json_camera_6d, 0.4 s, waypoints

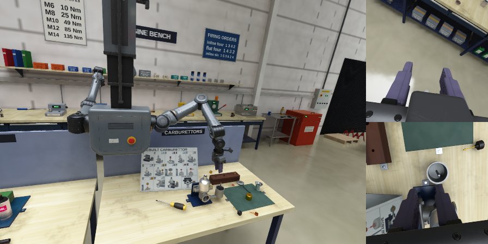R 248 328 1162, 8 94 34, 40 28 -87, 28. L -818 -352 1619, -43 42 80, 80 -23 55, 47. Base. Camera 841, 9 -96 -27
{"right": {"position": [0.248, 0.328, 1.162], "rotation": [0.914, -0.205, 0.349, 0.397, 0.281, -0.874], "gripper": 0.028}, "left": {"position": [-0.818, -0.352, 1.619], "rotation": [-0.414, -0.878, 0.240, 0.803, -0.228, 0.550], "gripper": 0.047}, "base": [0.000, 0.000, 0.000]}

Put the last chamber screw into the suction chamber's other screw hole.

{"right": {"position": [0.338, 0.282, 1.254], "rotation": [0.831, -0.260, 0.491, 0.551, 0.276, -0.787], "gripper": 0.028}, "left": {"position": [-0.818, -0.352, 1.619], "rotation": [-0.414, -0.878, 0.240, 0.804, -0.228, 0.550], "gripper": 0.047}, "base": [0.000, 0.000, 0.000]}
